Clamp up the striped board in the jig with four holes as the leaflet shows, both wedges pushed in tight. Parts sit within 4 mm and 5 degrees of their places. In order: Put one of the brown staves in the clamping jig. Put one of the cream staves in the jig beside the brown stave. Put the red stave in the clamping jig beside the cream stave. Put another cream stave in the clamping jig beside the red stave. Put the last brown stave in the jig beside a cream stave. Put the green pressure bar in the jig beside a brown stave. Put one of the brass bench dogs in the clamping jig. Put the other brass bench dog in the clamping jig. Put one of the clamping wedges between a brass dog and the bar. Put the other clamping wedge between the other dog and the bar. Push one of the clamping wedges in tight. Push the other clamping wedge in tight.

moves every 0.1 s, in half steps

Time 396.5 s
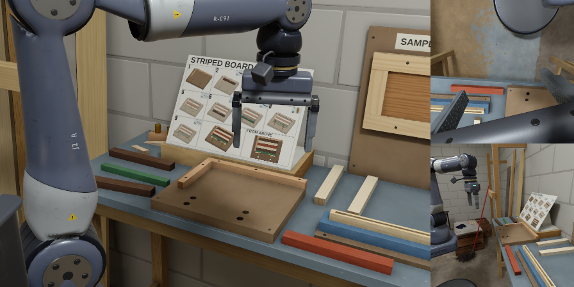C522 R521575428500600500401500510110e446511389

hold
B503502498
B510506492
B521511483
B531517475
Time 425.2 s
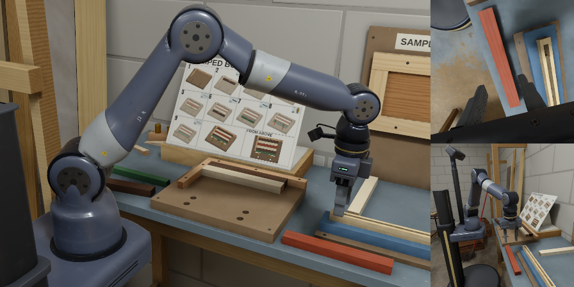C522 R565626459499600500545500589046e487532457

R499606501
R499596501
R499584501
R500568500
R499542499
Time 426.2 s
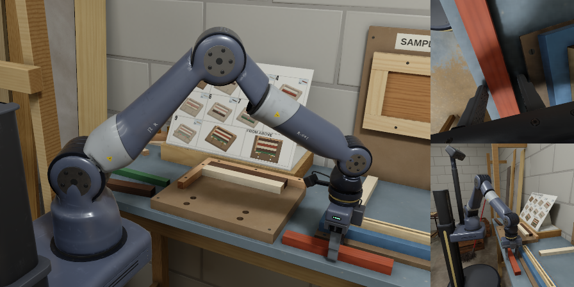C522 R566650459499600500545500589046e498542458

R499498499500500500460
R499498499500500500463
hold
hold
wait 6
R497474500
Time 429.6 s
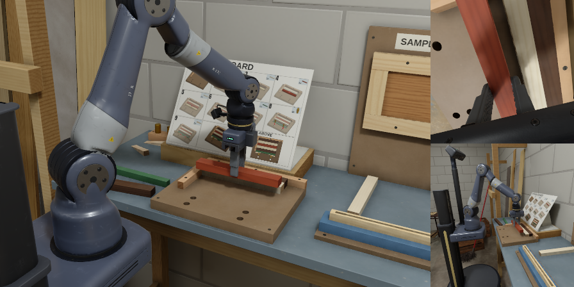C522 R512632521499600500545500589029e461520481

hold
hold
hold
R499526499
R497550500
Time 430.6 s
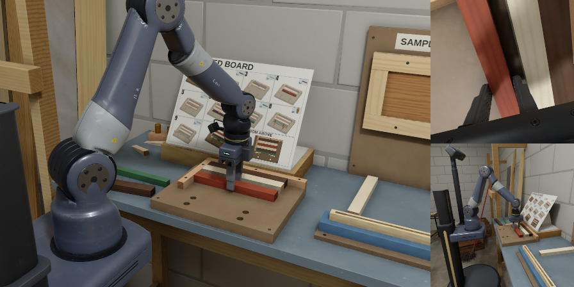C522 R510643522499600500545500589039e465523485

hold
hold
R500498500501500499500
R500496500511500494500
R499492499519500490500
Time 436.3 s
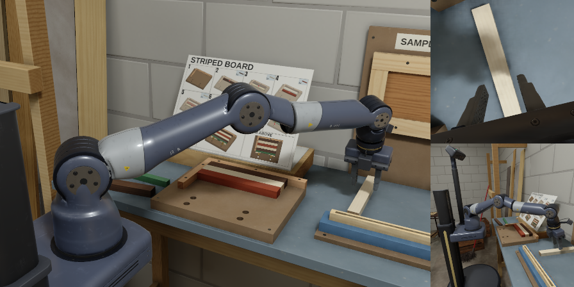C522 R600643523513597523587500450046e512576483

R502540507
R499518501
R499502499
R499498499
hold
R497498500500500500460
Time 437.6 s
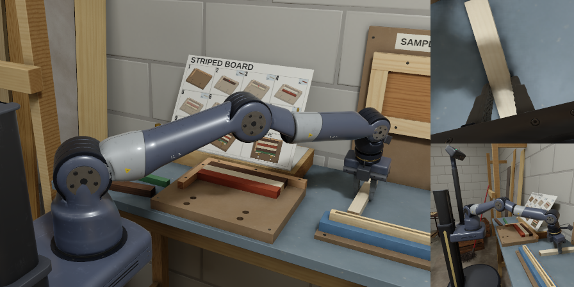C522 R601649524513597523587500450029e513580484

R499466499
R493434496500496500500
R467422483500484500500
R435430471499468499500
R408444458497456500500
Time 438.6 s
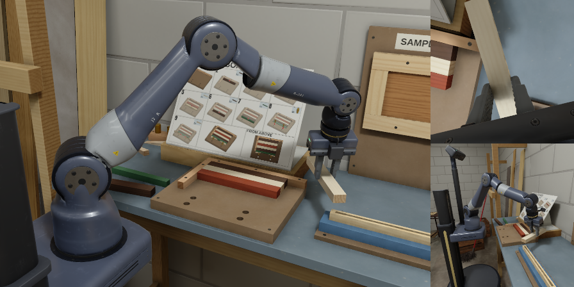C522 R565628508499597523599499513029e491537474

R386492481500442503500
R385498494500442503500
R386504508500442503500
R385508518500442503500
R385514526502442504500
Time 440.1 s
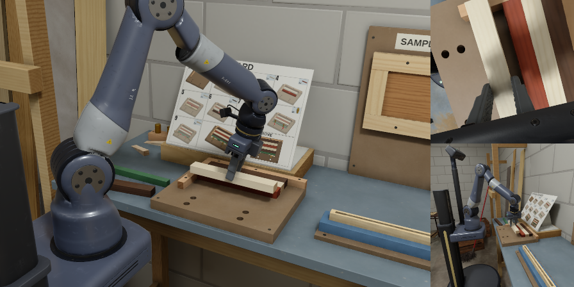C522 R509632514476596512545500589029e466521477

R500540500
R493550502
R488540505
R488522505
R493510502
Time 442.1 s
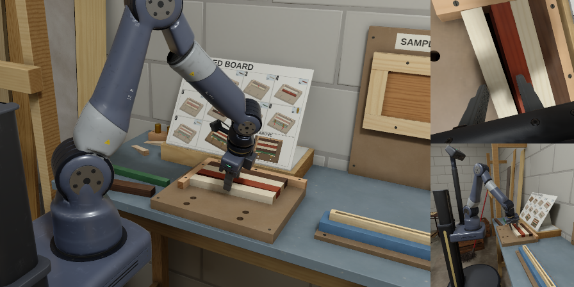C522 R509639520489592537543471585044e466520474

R501500514
R496498507
hold
hold
hold
R497498497
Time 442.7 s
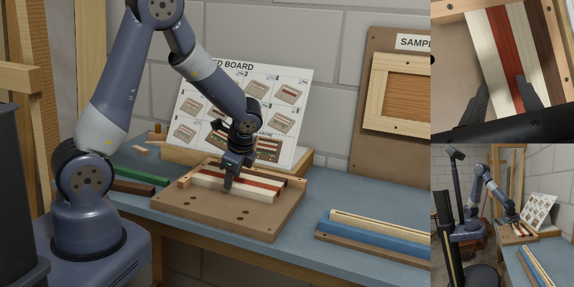C522 R509639521489592537543471585044e466520475

R495494490
R494476489
R488458492500498500509
R456450498497496506500
R418452505494494513500
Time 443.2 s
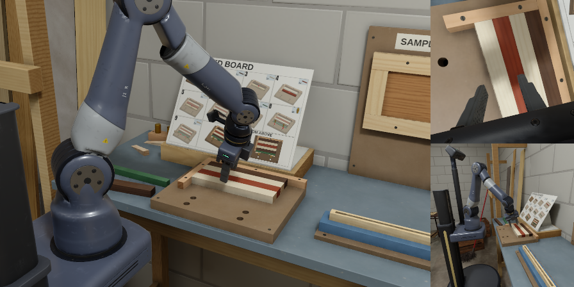C522 R506633520488592537543471586048e459517472

R389464510491490519500
R378476514491488522500
R373482515490488523500
R371484516490488523500
R370484513490488523500
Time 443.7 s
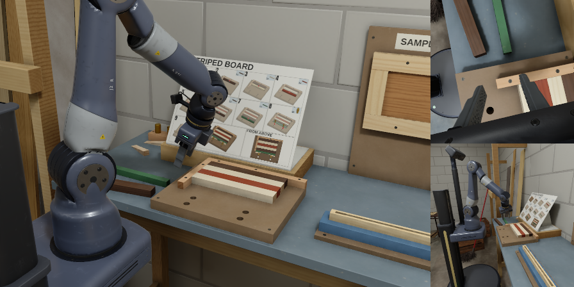C522 R472624523467591526538488592052e444513470

R375484514490488523500
R394484513490490520500
R423488509494492516500
R459494504498496509500
hold
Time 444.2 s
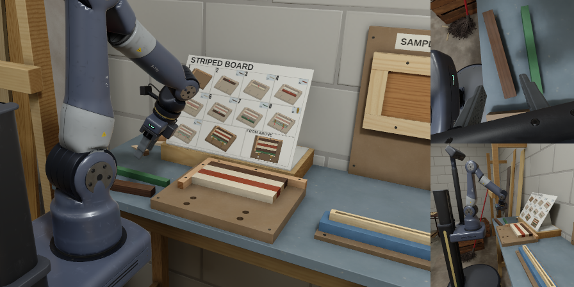C522 R448621526453587516531499595052e438512469

hold
hold
hold
hold
R503500500
R503502500
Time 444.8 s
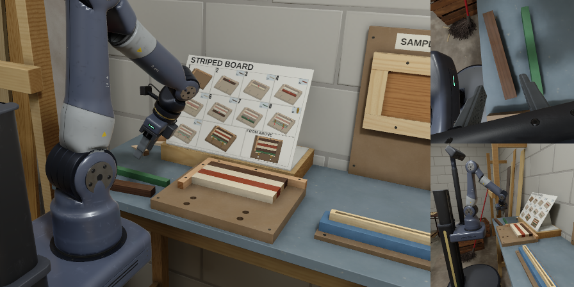C522 R448621526452586516531500595052e438512469

hold
hold
hold
R474526509500500500494
R446552516
R434564519
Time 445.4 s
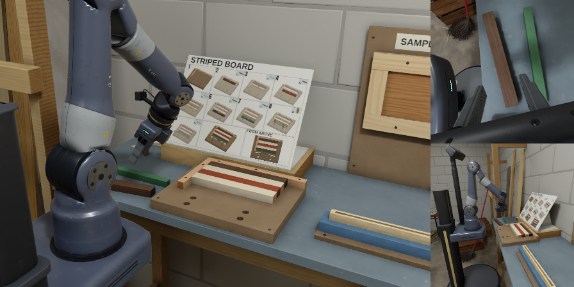C522 R442627528452586516531500595052e439512473

R437562519
R440562519
R444562517
R461560513
R481552507
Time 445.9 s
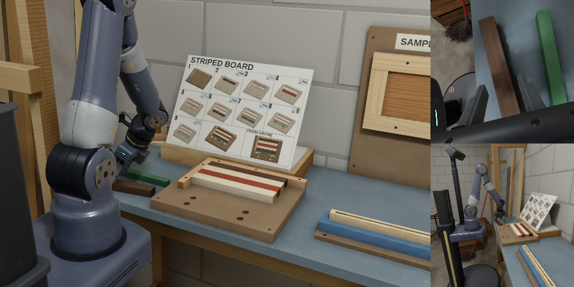C522 R428643532452587515531500595046e442517489

R493534502
R499516499
hold
R501500499
hold
R500500500500500500460
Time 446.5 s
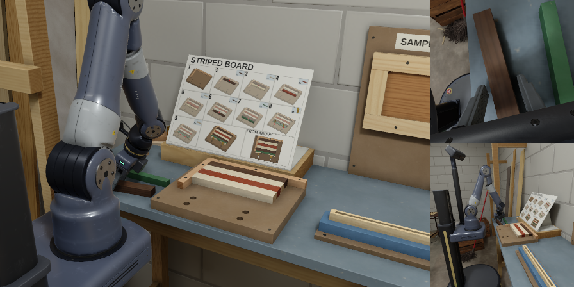C522 R426649533452586516531500595046e444520495

R500498500500500500460
R501498499500500500460
R501498499500500500463
hold
hold
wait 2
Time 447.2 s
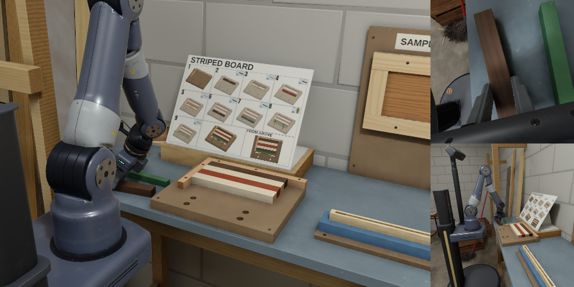C522 R426649533452586516531500595029e444520494

R500472497
R503444497
R522430490500504500500
R549434482500508500500
R582454471500508500500
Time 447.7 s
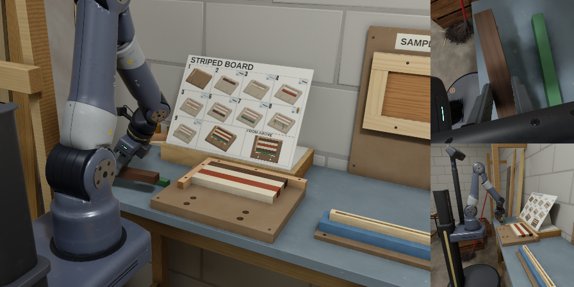C522 R431636531453587517534500594029e440514480

R607480464500506500500
R618494464500506500500
R621496461500506500500
R621496461500506500500
R618498461500504500500
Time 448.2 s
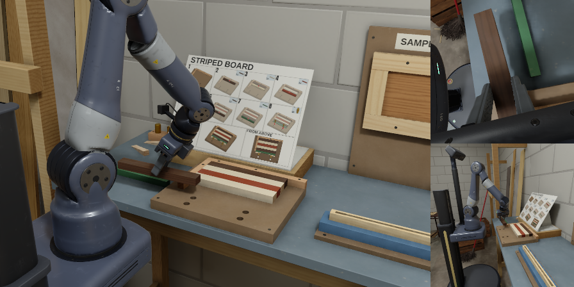C522 R462633521454586521540499592029e450515476

R618498461499504499500
R620496462499504499500
R621496461500504500500
R618498461500504500500
R606498466500504500500
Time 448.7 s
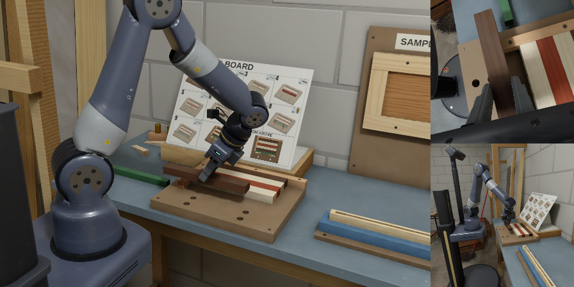C522 R494631511454586522543500590029e467520474

R586498473500504500500
R549500485
R515500495
hold
hold
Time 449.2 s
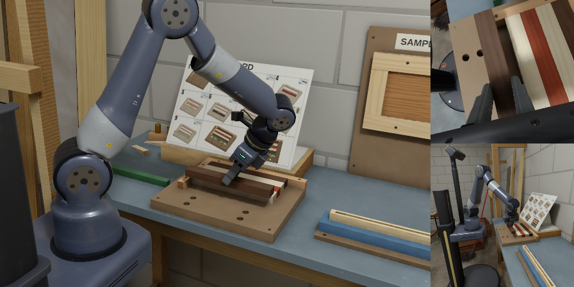C522 R506631507455586523545500589029e473524473

hold
hold
R497500500
hold
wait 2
R497526500
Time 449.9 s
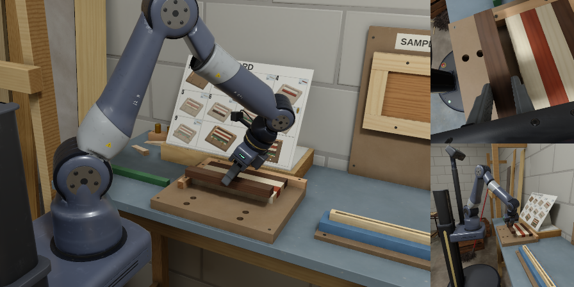C522 R506632507455586523545500589029e473524473

R494552500
R489548503
R485530505
R488516505
R492508503500500500514
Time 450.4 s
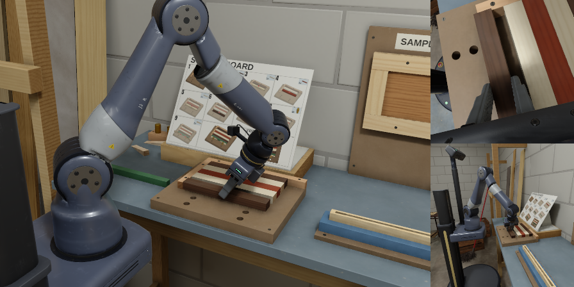C522 R504641508455586523545500589029e478527475

hold
hold
hold
R500498500501500499500
R499494499508500494500
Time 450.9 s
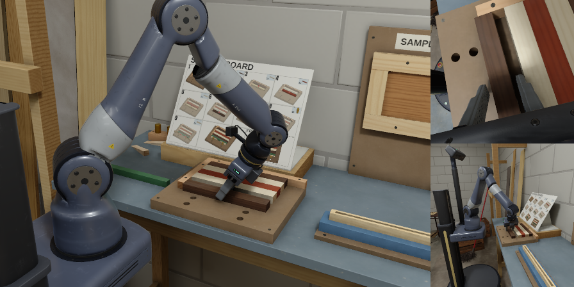C522 R503642509456586524545499589043e478527475

R500492497518500489500
R498490496523500489500
R500490497523500489500
R499490499523500489500
R499490499522500487500
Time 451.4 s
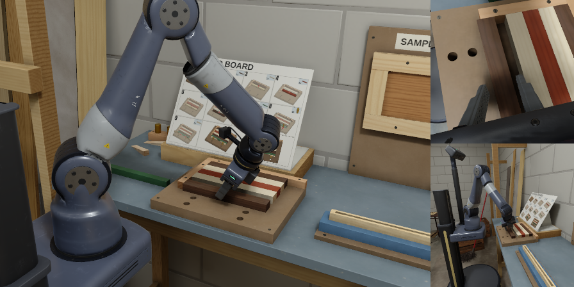C522 R503639508465584542543475587043e474524470

R505494510
R510498522504500498500
R512500529
R510498528
R504498520
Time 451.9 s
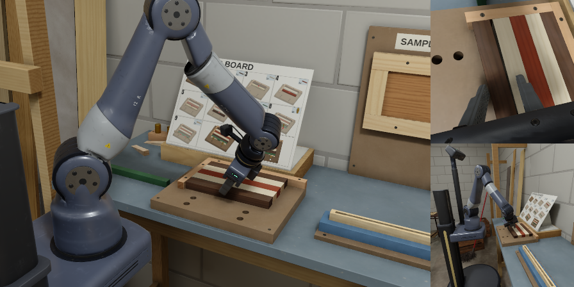C522 R505639514466583545543471586044e475524471

R499500510
R496500504
hold
hold
hold
R497498497
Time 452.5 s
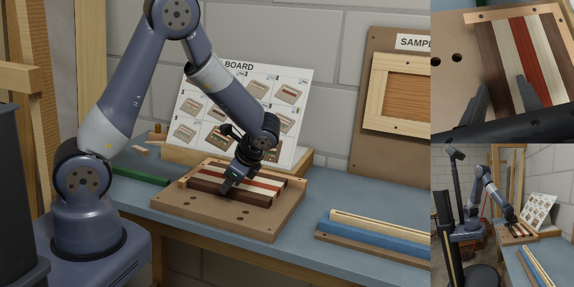C522 R505639514466583544543472586044e474524472

R494492492
R487462491
R476436500497502497500
R443442524490502496500
R412464547484502497500
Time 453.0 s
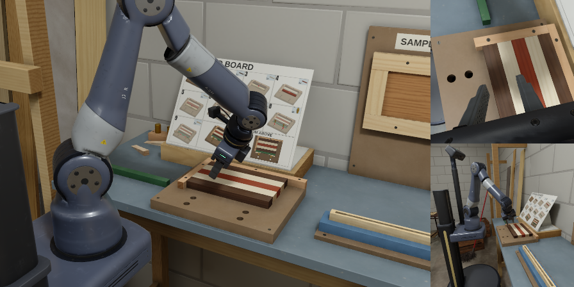C522 R498629515468585542543473586043e462518470

R400478558481502497500
R398482559481502497500
R396484560480500495500
R397484558480500495500
R398482559481502497500
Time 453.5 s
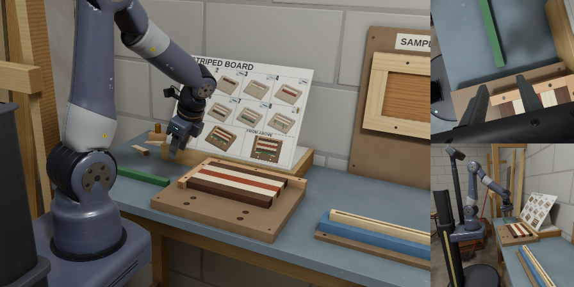C522 R468623533473593524543489589043e442513471

R400482558483502495500
R403482558483502495500
R409484553484502497500
R444490533490502499500
hold
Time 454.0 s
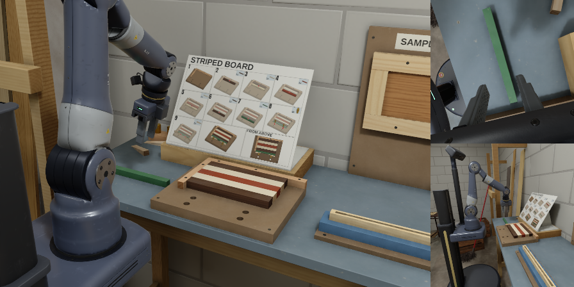C522 R447619545478597513545499589043e435512474

hold
hold
R500500500
hold
R490522505500500500493
R475562513
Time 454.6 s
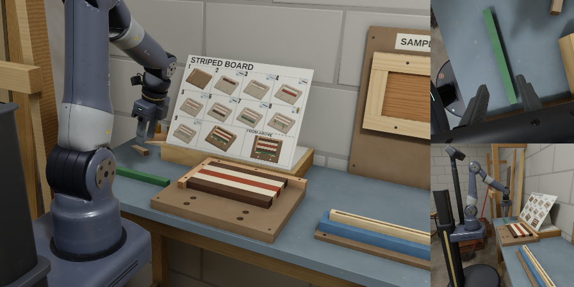C522 R446620545477596513545499589043e436513476

R463590520
R462598522
R468588517
R481578510
R490556505
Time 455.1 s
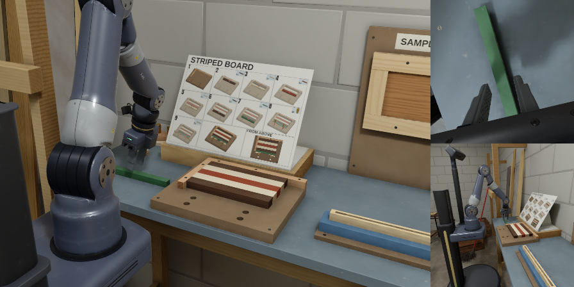C522 R437643550477597512545499589036e439519496

R497530500
R499510499
hold
R501498499
R501498499500500500464
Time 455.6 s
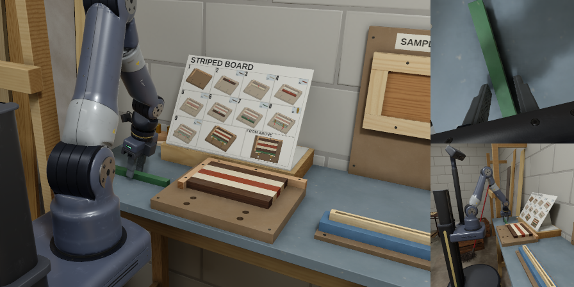C522 R437649551477596513545499589036e439521499

hold
hold
hold
hold
hold
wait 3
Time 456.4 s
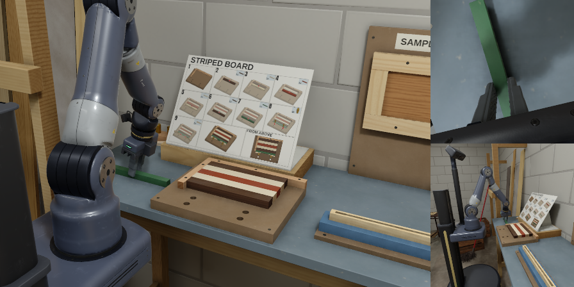C522 R437649551477596513545499589019e439521499

R501476499
R504450496
R519432482
R538428467500502500500
R565448445499504501500
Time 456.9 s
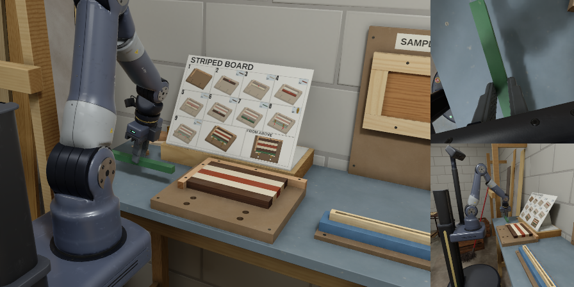C522 R443635546477596513546499589019e438516487

R587472430499506501500
R596490425500508500500
R598494424499508499500
R598498421499508499500
R600498421499506499500
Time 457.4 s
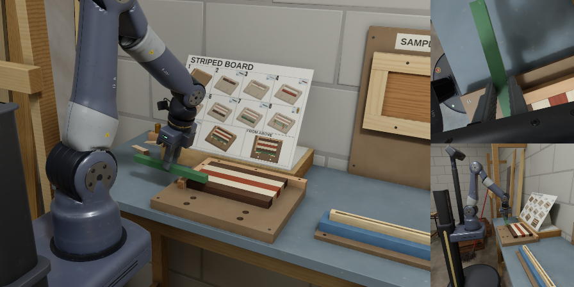C522 R466632528477596514552499586019e443513475

R600500421499508499500
R599500422499508499500
R599500422499508499500
R598500424499508499500
R583500435499506499500
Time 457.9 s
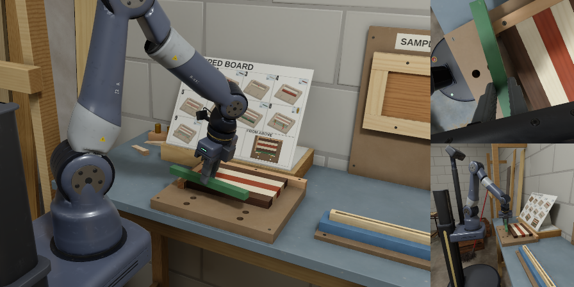C522 R495632506479596516558499581019e453515470

R565500448499504499500
R538500472
R514500491
hold
R500500500500502500500
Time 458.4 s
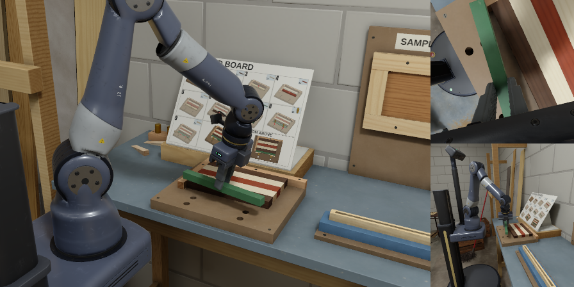C522 R502632500479597516559500581019e458516469

hold
hold
R499528501
R496552502
R490548505
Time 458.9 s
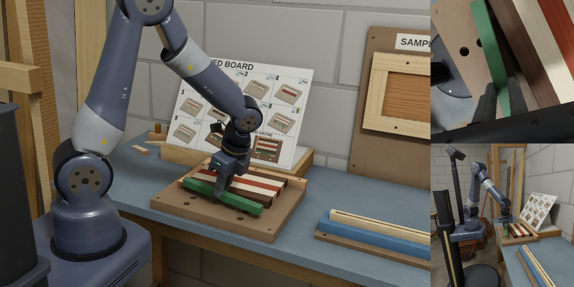C522 R501639501479596516560500580019e462518470

R488528508
R490516505
R493506502500502500524
R493504502
hold
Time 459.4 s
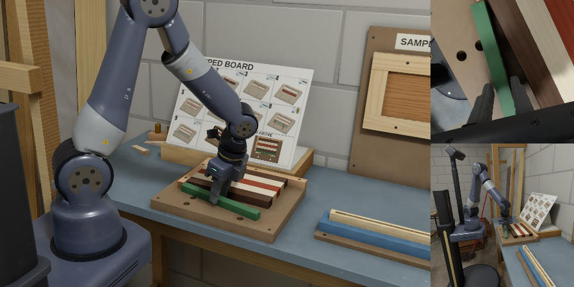C522 R499642502479597516560500580032e464519472

hold
hold
hold
R501498499503498500500
R501496499510492495500
R500494497518488489500
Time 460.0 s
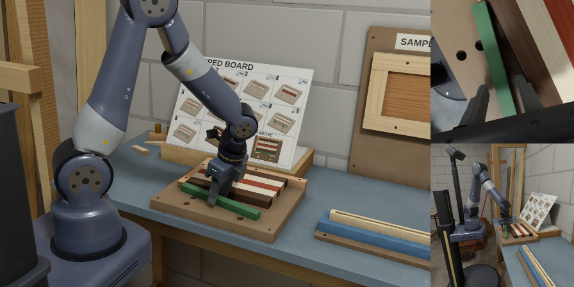C522 R499642502480596518558497581043e463518471

R499492499522486485500
R499490499522486485500
R499490499522486485500
R500492500520486486500
R505496510512490492500
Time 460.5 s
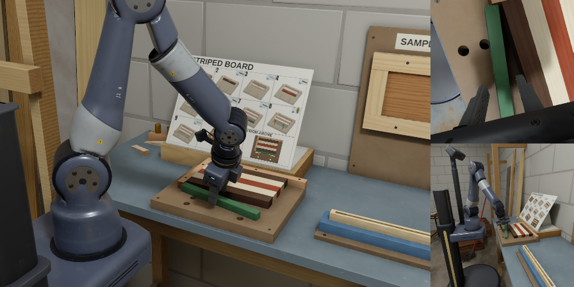C522 R499640502489593536545473585043e459516466

R511498521504496498500
R513500528
R514500526
R514500526
R513498525
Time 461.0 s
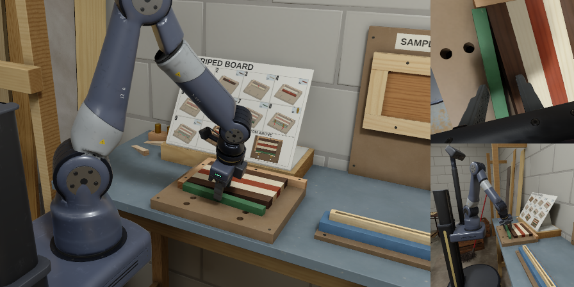C522 R503640508489592537543471585043e462517469

R505498518
R498500509
R497500506
hold
hold
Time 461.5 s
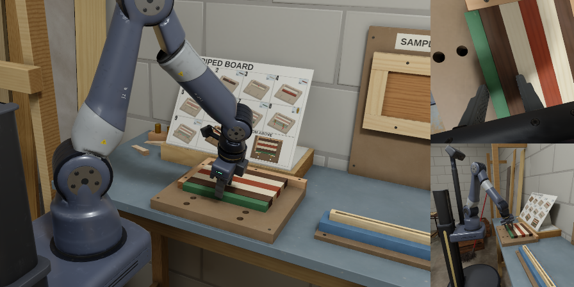C522 R503640510489593536543471585044e462518470

R497498497
R493492493
R488464495501496499500
R484438509501490496497
R461448546499476489500
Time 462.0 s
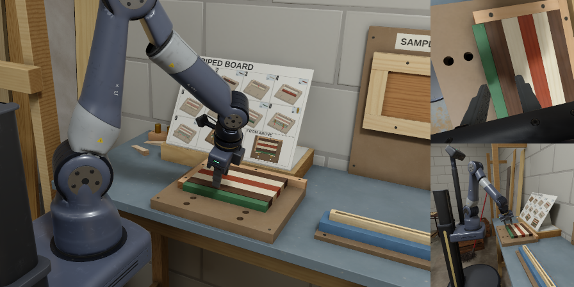C522 R500631511490593536538470587040e455515468

R444474581496464483500
R435490600496456480500
R433496601496454480500
R433496601496454480500
R433496601496454480500
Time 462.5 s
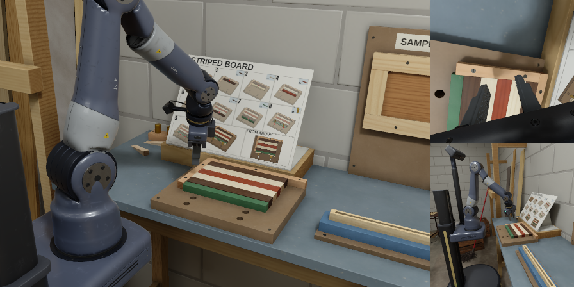C522 R482628538494596529494471595040e445514474

R435496603498454482500
R436496601498456482500
R435496603497454479500
R435496603497454479500
R438496603498456482500
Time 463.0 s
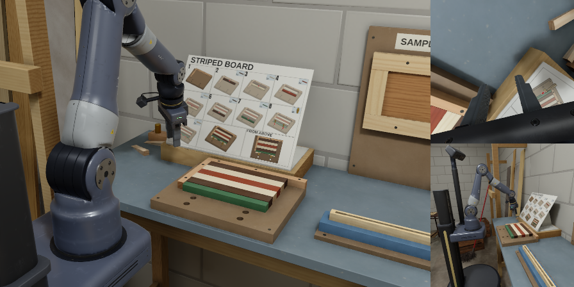C522 R464627566501597524450480584040e441517488

R439494604498456482500
R442492607498458482500
R448492609498460485500
R458490613498464487500
R465488617498470487500
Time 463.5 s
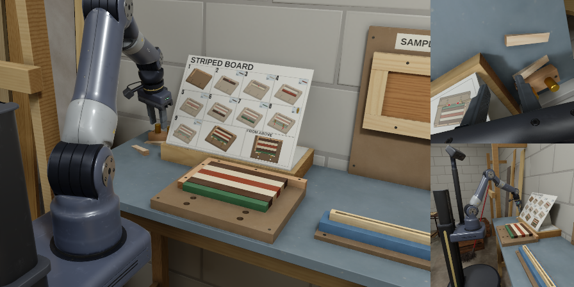C522 R450626593507597523422491562040e436525507

R474484616499474489500
R481482620501478490500
R491482618500482492500
R495482608500486494500
R498488565503492497500
